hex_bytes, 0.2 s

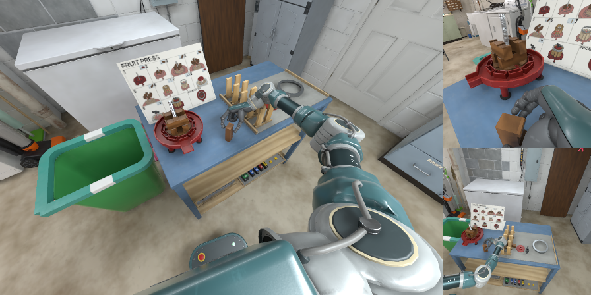R 36 518 470, -32 73 -60, -89 -2 45, 44, tips 15 17 124, 24 77 125, 6 76 125, -10 40 66, -21 39 60. Base. Head -18 55. Camera 593, 0 82 57, 100 0 0

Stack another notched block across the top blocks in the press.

7FC7FA7FF8008008009FC8018418007FF7BF8008007C17FF800800800800800800800800800800800
